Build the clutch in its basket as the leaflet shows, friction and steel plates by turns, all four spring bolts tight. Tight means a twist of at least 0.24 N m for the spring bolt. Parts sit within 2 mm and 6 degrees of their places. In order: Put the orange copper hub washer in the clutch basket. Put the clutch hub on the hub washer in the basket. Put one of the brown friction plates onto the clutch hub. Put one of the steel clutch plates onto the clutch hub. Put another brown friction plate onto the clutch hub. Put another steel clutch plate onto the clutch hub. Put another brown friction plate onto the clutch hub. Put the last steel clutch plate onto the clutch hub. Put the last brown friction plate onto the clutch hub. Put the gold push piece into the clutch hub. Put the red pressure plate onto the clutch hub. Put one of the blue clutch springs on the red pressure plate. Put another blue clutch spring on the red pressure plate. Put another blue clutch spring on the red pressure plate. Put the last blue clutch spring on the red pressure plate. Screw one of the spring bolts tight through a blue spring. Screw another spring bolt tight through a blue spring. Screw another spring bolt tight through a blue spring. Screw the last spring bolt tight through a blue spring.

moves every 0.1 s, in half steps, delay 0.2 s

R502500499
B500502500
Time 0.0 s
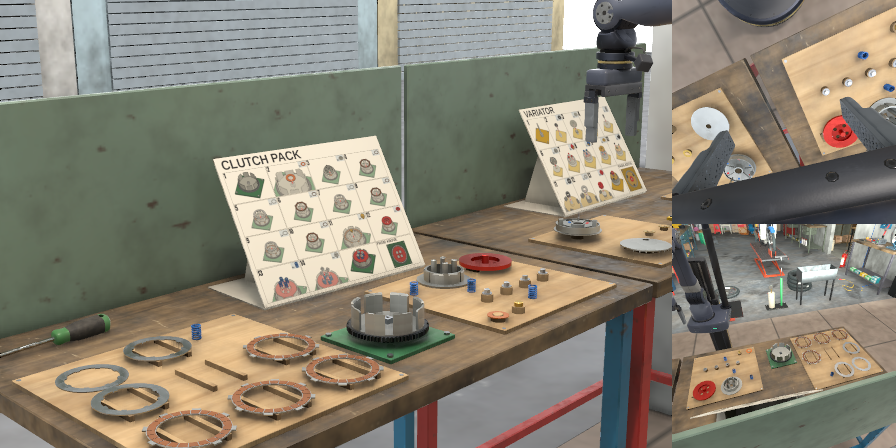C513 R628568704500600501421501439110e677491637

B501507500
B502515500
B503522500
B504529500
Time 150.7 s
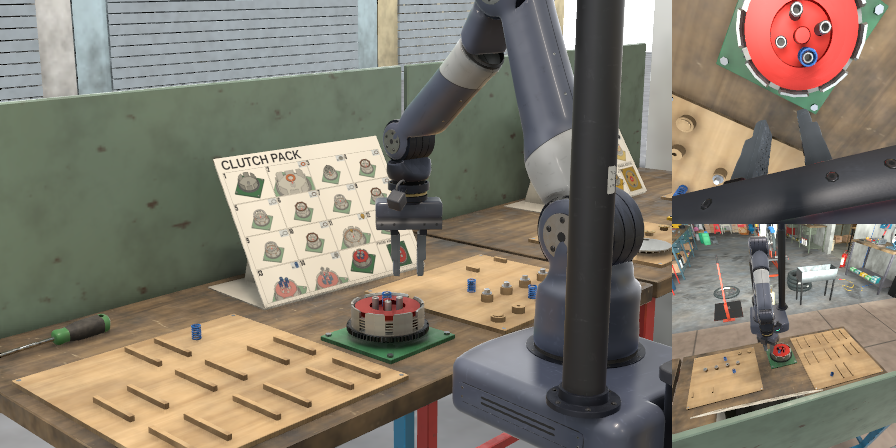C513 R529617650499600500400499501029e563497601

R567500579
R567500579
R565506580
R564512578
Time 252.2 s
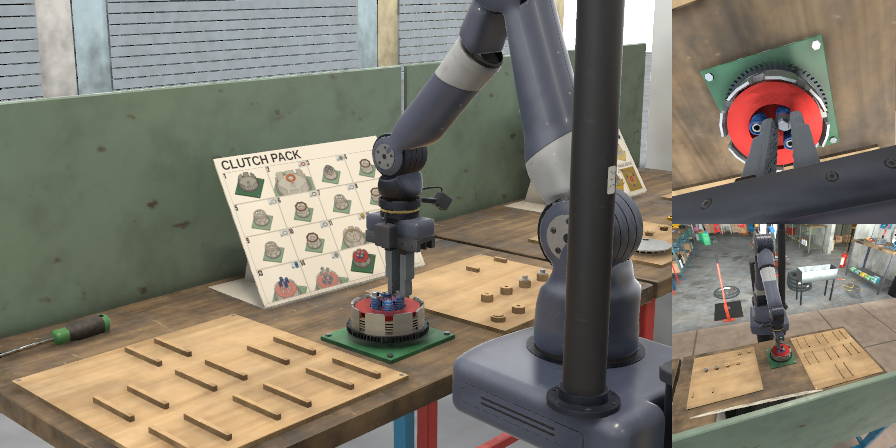C513 R523620630500600500578501438016e561495594

R500504500500438500500
R500508500500478500500
R502506499
R502506499500500500484
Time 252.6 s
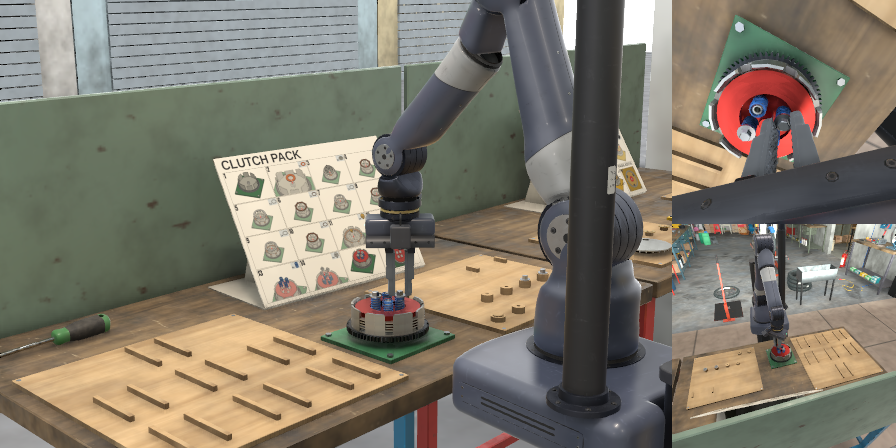C513 R523620630500600500600500499016e561495594

R502506499500502500500
hold
hold
hold
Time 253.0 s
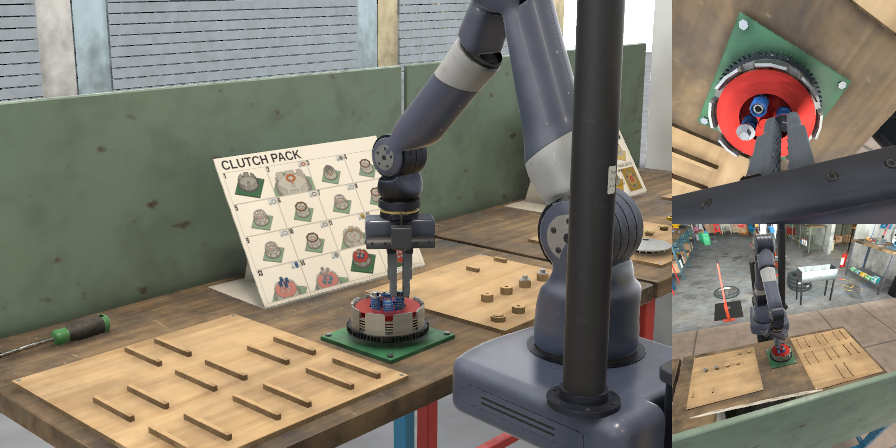C513 R523620630500600500600500502009e561495594

hold
R502512499500516500500
R502516499500536500500
R502518499500568500500
R502518499500594500500
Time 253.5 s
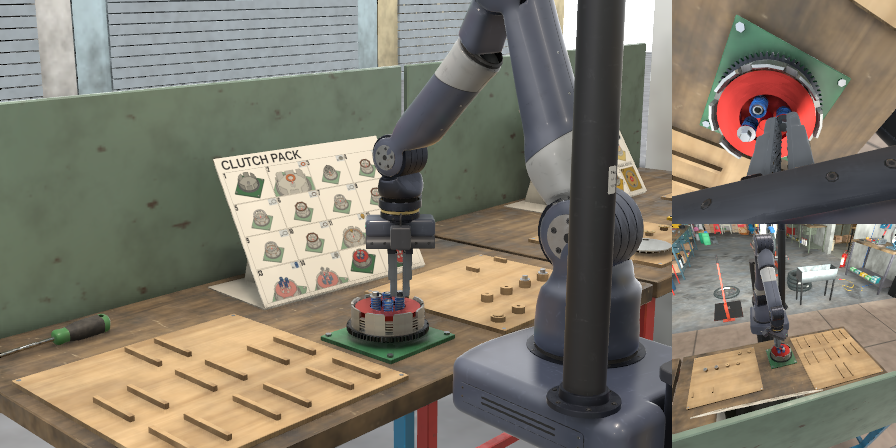C513 R523620630499600501600501494009e561495594

R502518499499604498500
R502520499497606499500
R502520499498608501500
R502520499500608500500
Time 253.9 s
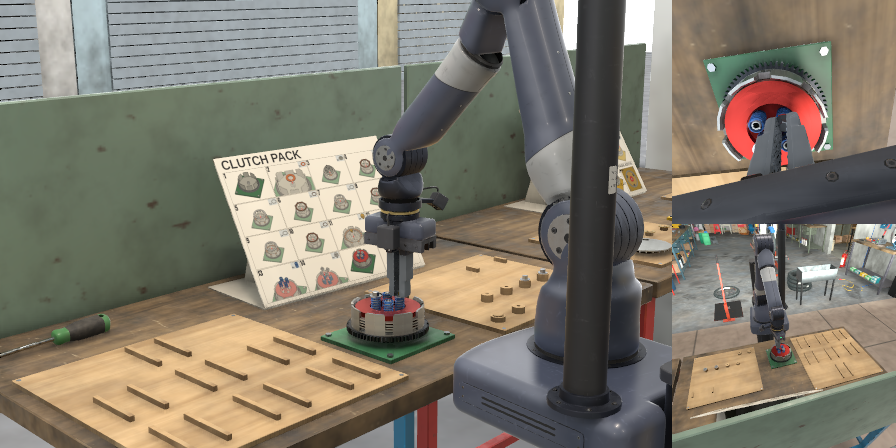C513 R523620630500600501574501433009e561495594

R502522499499608498500
R502522499497608499500
R502522499498608501500
R502524499500608500500
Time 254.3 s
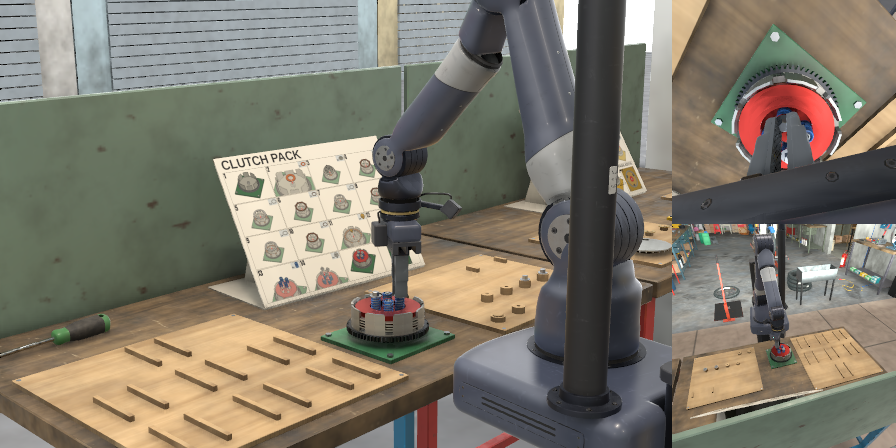C513 R523620630500600501505501400009e560495594

R502524499500608500500
R502526499500606500500
R502526499498608501500
R502526499497608499500
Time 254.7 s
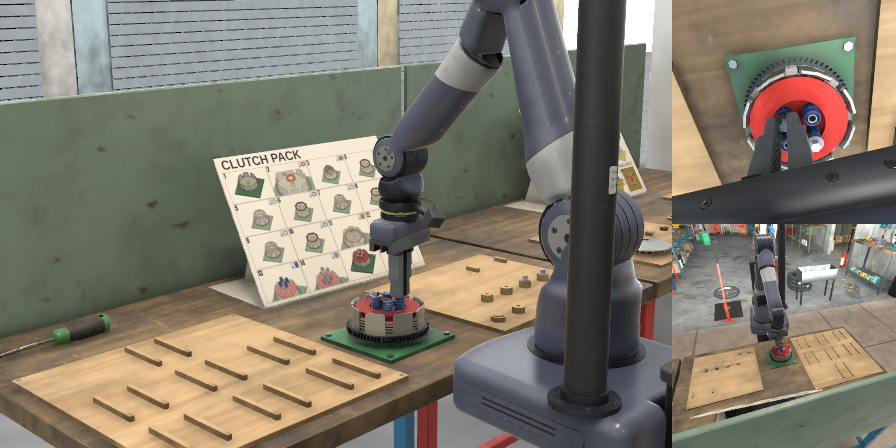C513 R523620630499600501432500427009e560495594

R502528499497608499500
R502528499499608498500
R502530499500608500500
R502530499500606500500
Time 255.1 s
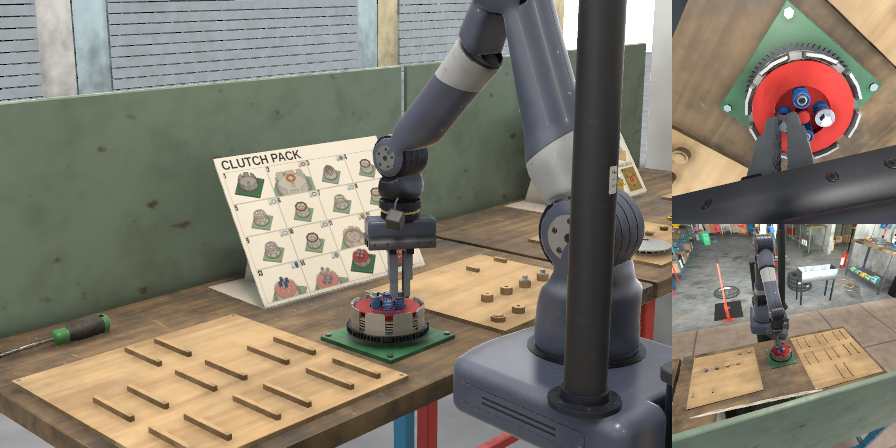C513 R523621630499600501400499496009e560495595

R502530499499594498500
R502530499497580499500
R502530499498568501500
R502530499500554500500
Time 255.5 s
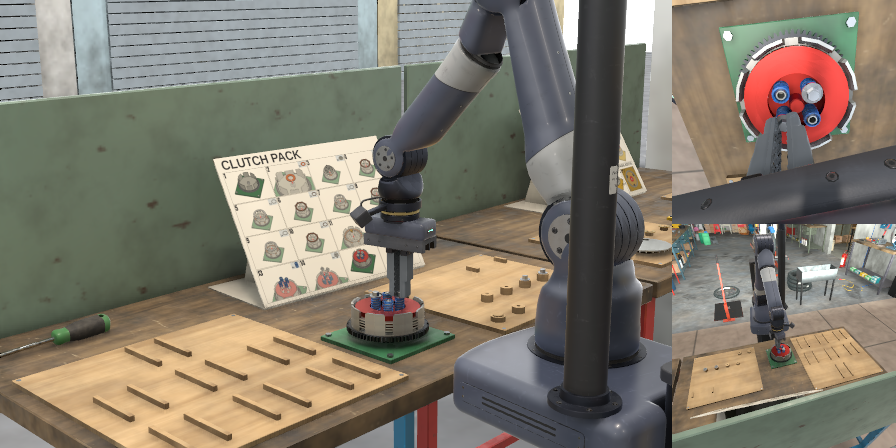C513 R523621630500600501421499562009e560495594

R502528499499534498500
R502524499
hold
hold
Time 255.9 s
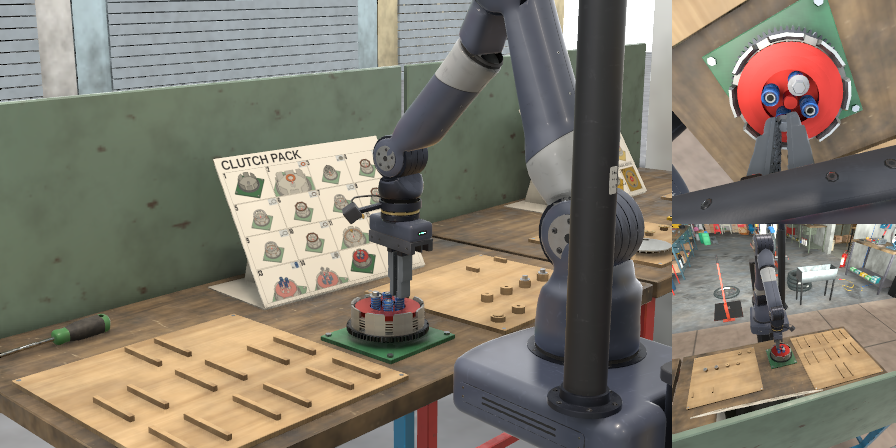C513 R523621630500600501444499583009e560495594

R502512499
R502502499500504500510
R502498499500504500507
hold
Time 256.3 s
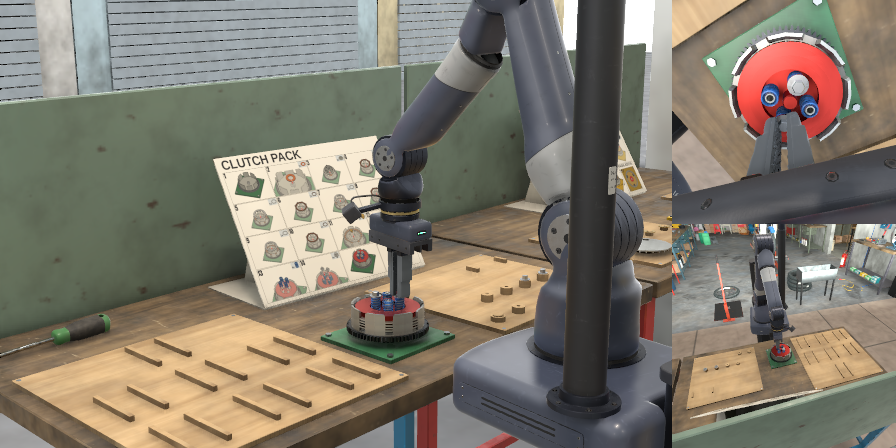C513 R523621630500600501444499583009e561495594

hold
hold
hold
R500500500500454500500
R500498500500408500500
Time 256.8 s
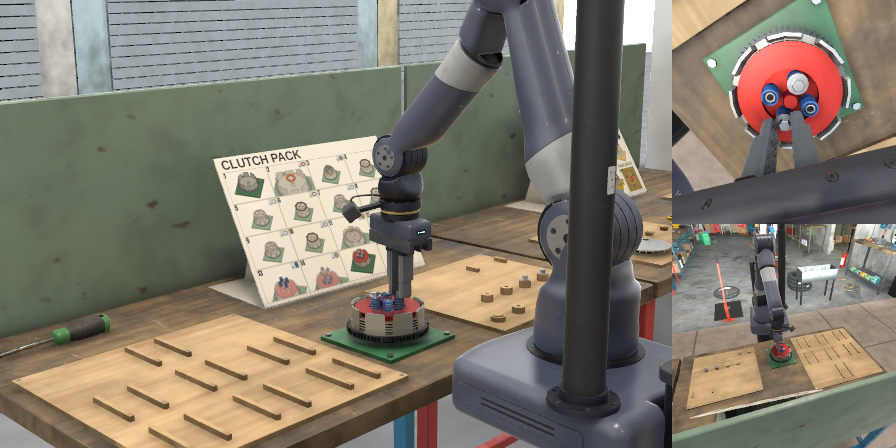C513 R523620630500600501445499584016e561495594

R502498499500390500500
R503498501500390500500
R503498501500388500500
R503496501500394500500
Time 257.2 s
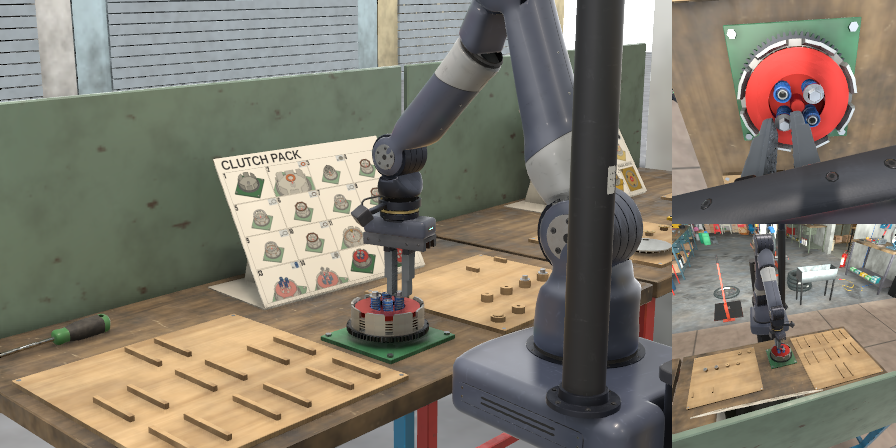C513 R523620630500600501410499543016e561495594

R507486506500430500500
R516474515500464500503
R534476534500472500500
R552486551500468500500
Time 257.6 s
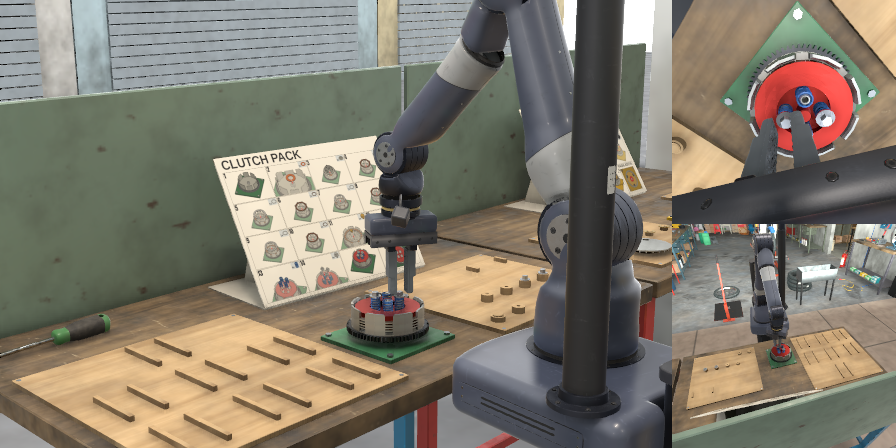C513 R523619631499600501403500474016e562494593

R559492559500464500500
R559494559499462498500
R561498560499462498500
R560500561502462499500
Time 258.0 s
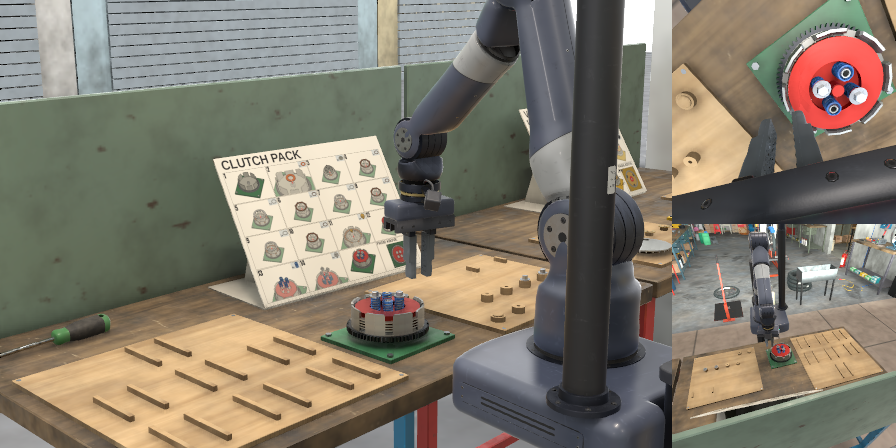C513 R533615640499600500412499452019e568493595

R561500560502462499500
R560500561502462499500
R560500561500462500500
R560500561499462498500
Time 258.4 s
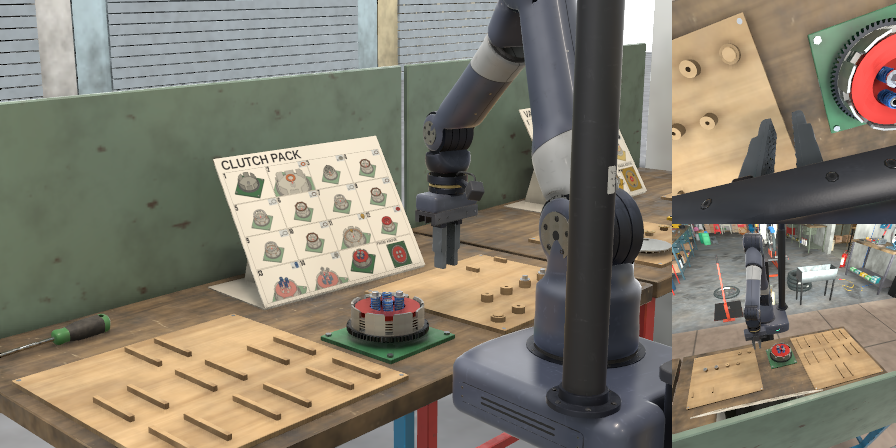C513 R546614653499600500430500429019e571494600

R560500561502462499500
R559500559502462499500
R561500560502460499500
R561502560502460499500
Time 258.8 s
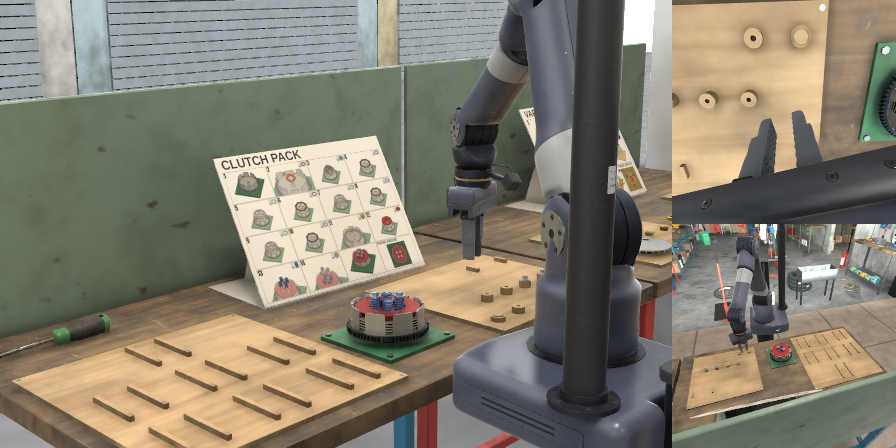C513 R559614666499600500452499412019e575497608

R560504561502462499500
R560506561502462499500
R558512557501462497500
R556522556501462497500
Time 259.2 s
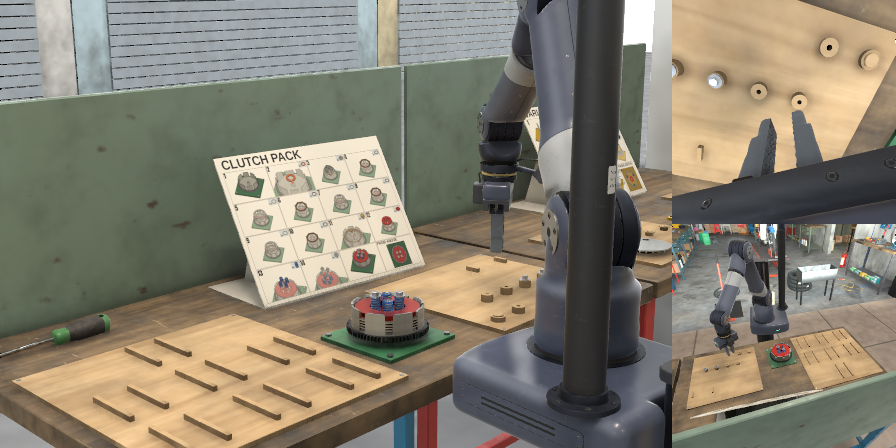C513 R572615679500600500480500402019e580500616

R549538550500462500500
R541548540500464500500
R526546524502472499500
R511536511502480499500
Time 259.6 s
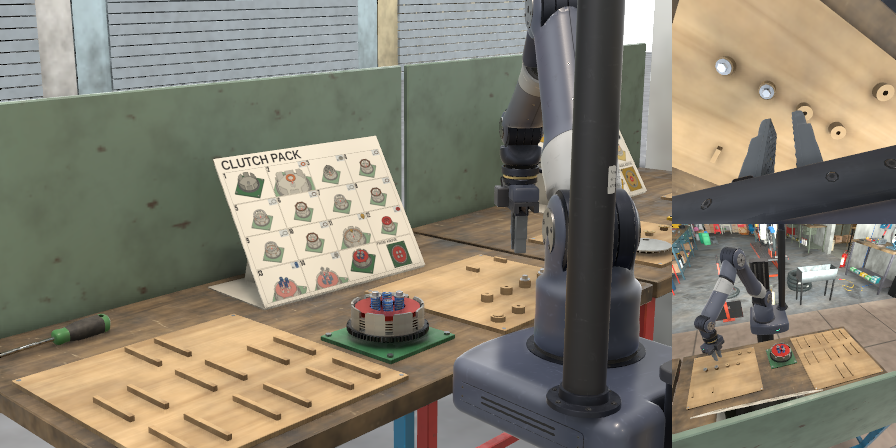C513 R586621692500600500512500401019e586509629

R503520501
hold
hold
R499498498
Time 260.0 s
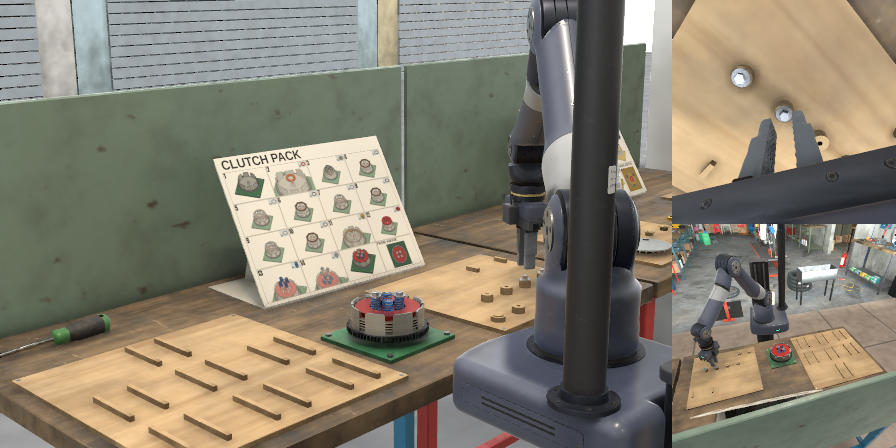C513 R588628695500600500524500403019e586512632

hold
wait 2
R499498496
hold
hold
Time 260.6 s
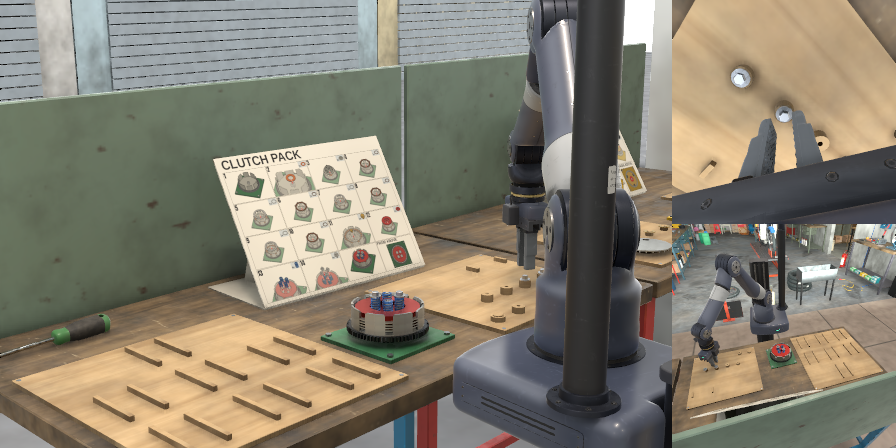C513 R588628695501600500524500403019e586512632

hold
R500512500
R500522500
R500526500
R499522498
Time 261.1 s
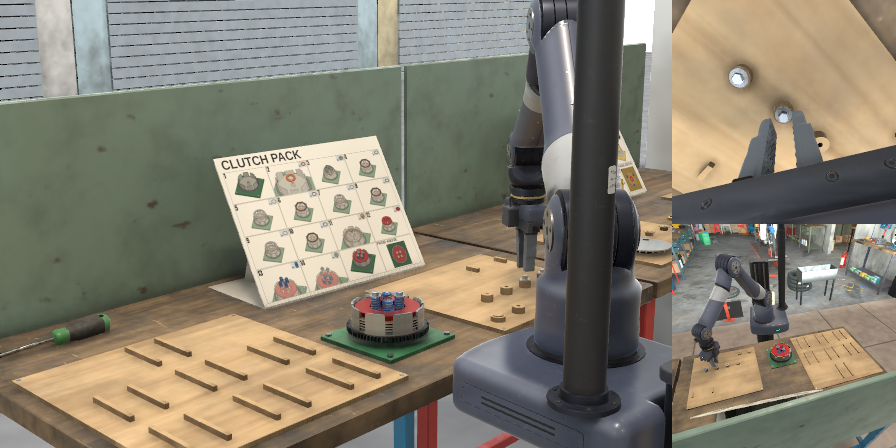C513 R588630695501600500524500403019e586512633

R499512498
hold
hold
R502498499500500500481
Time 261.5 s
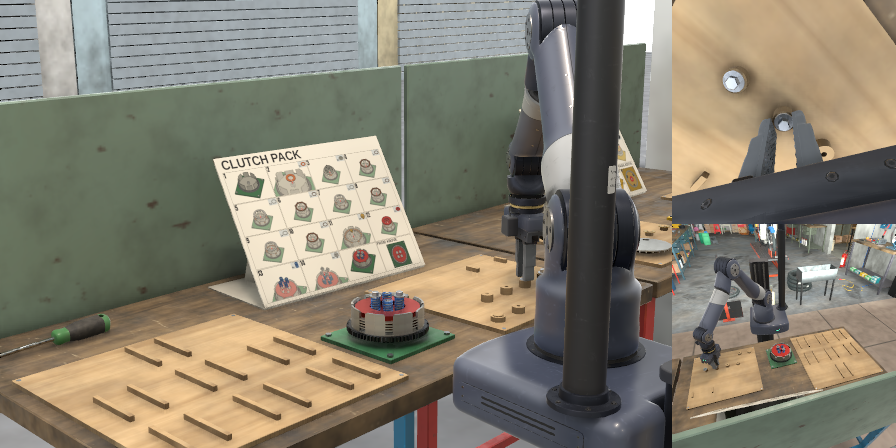C513 R588633695501600500524500403019e586515635

hold
hold
R499500498
hold
hold
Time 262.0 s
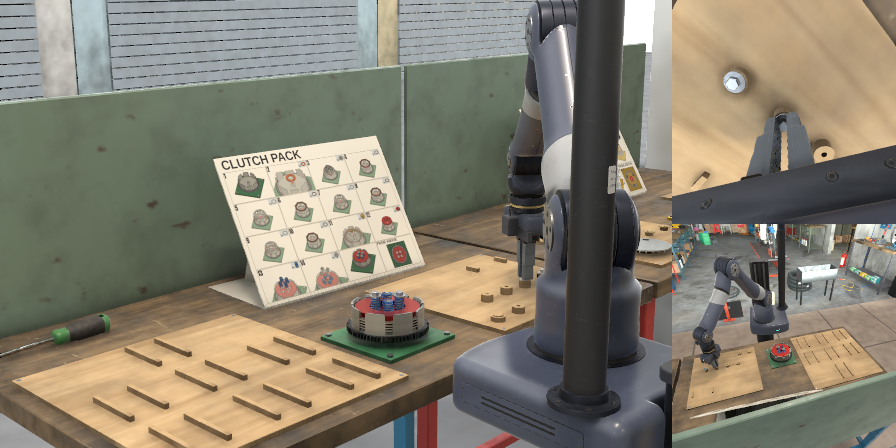C513 R588633695501600500524500403009e586515635

R499478498
R499456498501496502500
R498440494501486502500
R494436490500476500500
R481436479500468500500
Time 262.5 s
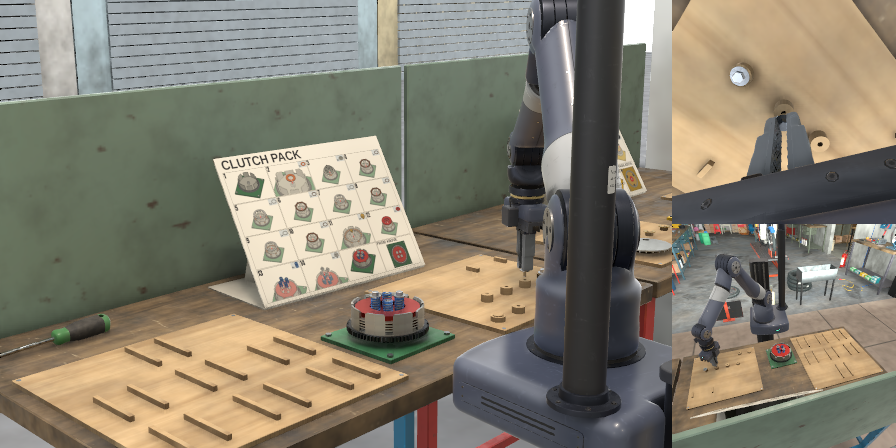C513 R587627695500600501527501404009e586512633

R469442469500464500500
R460454457500462500500
R454466451500462500500
R450478448500462500500
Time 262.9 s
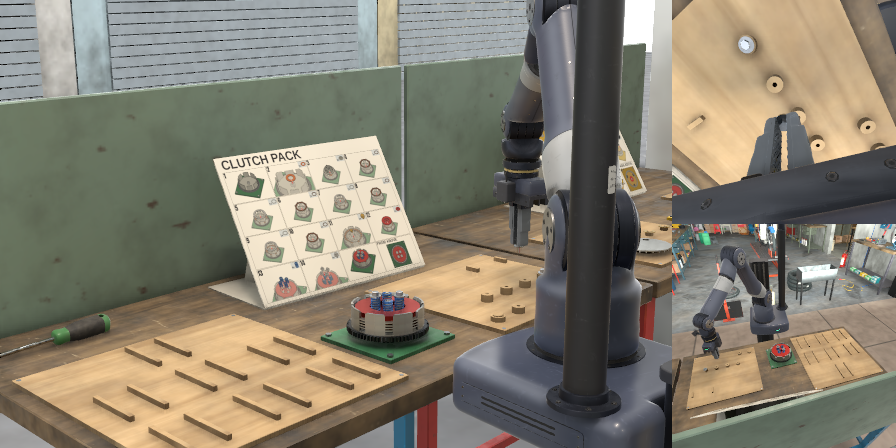C513 R582614690500600501549501413009e584505623

R450486446500462500500
R449492445500462500500
R446496443498464501500
R447498445498464501500
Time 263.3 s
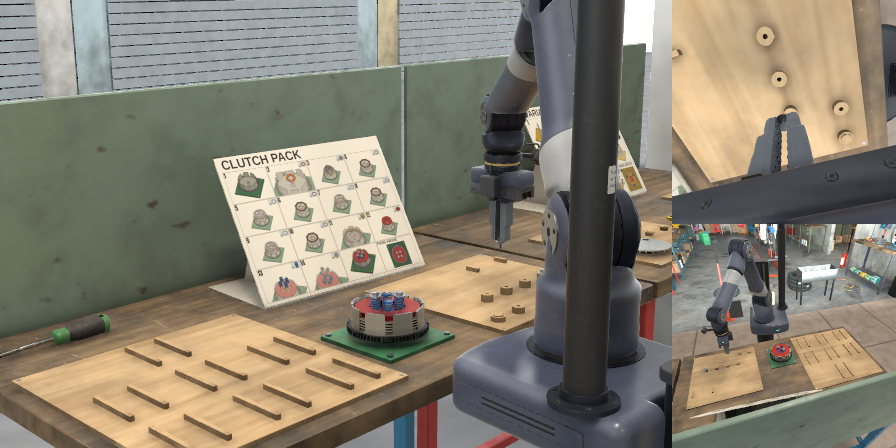C513 R571610679500600501572501431009e580499614

R447498445500462500500
R449500445500462500500
R449500445498462501500
R447498445499462503500
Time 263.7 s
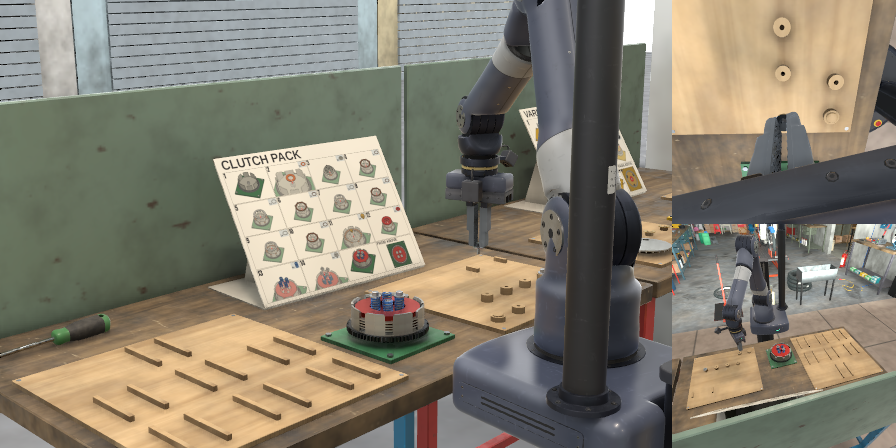C513 R558610665501600501590500457009e576495604

R450500446501464502500
R450500446500464500500
R447500445498462501500
R447498445498462501500
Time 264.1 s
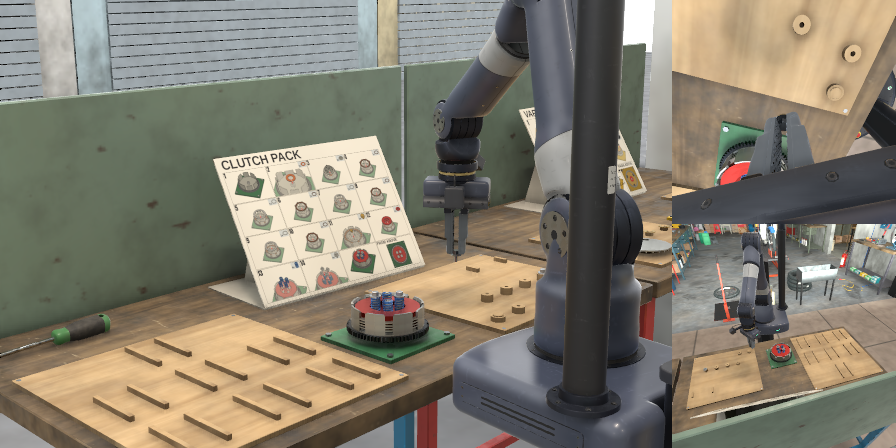C513 R548610655500600501598500480009e573494599

R450498446500464500500
R449500445500464500500
R450500446499462503500
R450502446499462503500
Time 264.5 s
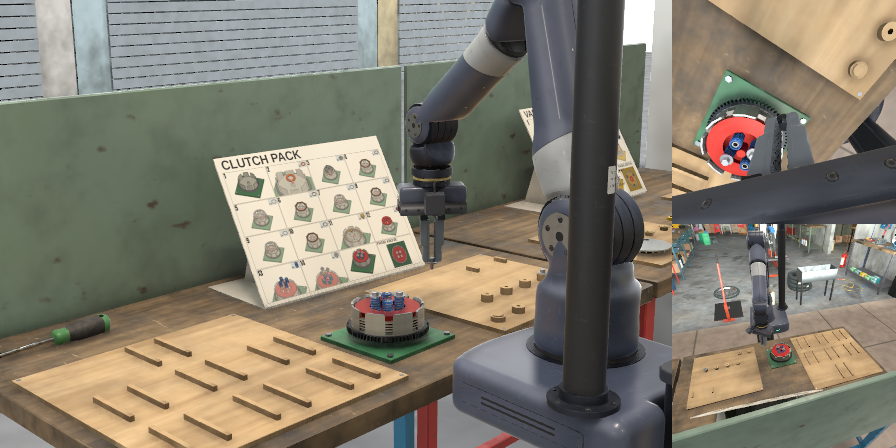C513 R534610642501600501599499512009e570492592

R450506446498462501500
R450510446500464500500
R452514452500466500500
R466516466498472501500
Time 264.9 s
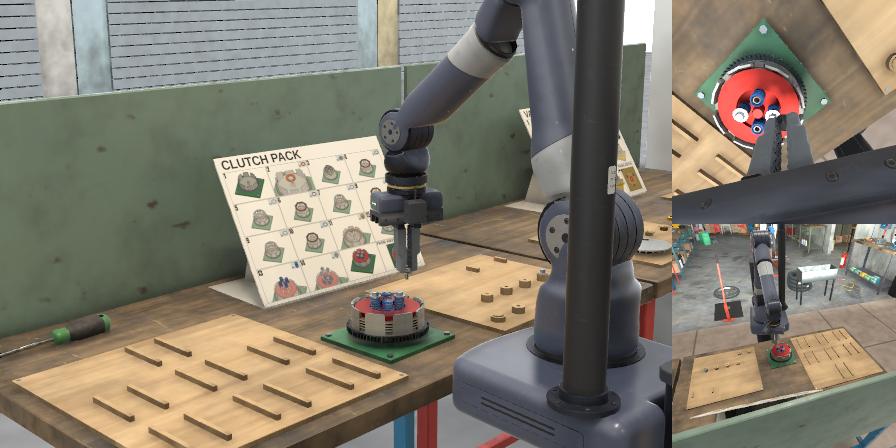C513 R524611632500600501593499537009e567492590

R480518480499480503500
R492512490
R499504496
R502500499500500500500
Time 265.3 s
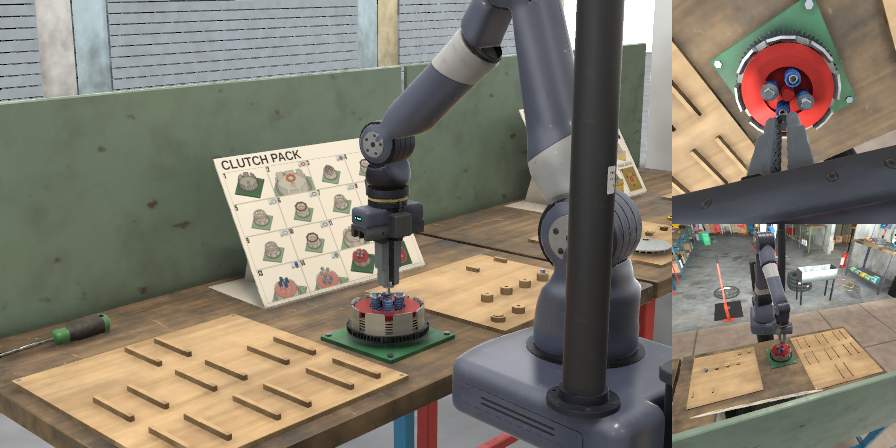C513 R517615625500600501585500553009e562493589

hold
R503500501
R503504501
R503508501
R503512501
R503514501
